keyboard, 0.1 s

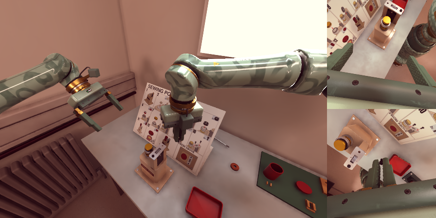R 50 311 270, 0 100 -1, 96 0 27, 8. L -195 282 339, 61 76 -21, -32 0 -95, 110. Base. Camera 543, 0 59 81, 100 0 0

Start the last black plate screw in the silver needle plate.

R> a13 f4 w1 q1 x8
